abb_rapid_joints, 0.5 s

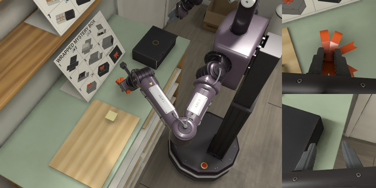R joints 102 83 -101 131 -53 -13 -70, 488 -236 1029, 58 26 -77, 41 -91 -1, 47. L joints 120 97 -114 128 -61 -6 -81, 462 327 1025, 54 -21 -81, -36 -93 0, 19. Torso joints 741. Base. Camera -48 1029 2192, 29 -49 -82, -86 -51 0
T_ROB_R: MoveAbsJ [102.1,83.3,-100.9,131.0,-52.5,-13.3,-70.3], vmax, fine, tool0;
T_ROB_R: g_MoveTo 47.4;
T_ROB_L: MoveAbsJ [119.6,97.0,-114.2,128.2,-61.0,-6.1,-80.9], vmax, fine, tool0;
T_ROB_L: g_MoveTo 19.0;
Set_torso [741.2];
Set_base [0.0,0.0,0.0];

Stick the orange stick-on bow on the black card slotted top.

T_ROB_R: MoveAbsJ [102.1,83.4,-100.9,131.0,-52.5,-13.2,-70.3], vmax, fine, tool0;
T_ROB_L: MoveAbsJ [115.6,81.6,-113.5,128.4,-53.3,0.5,-84.2], vmax, fine, tool0;
T_ROB_L: g_MoveTo 9.2;
Set_base [0.0,-0.2,0.0];
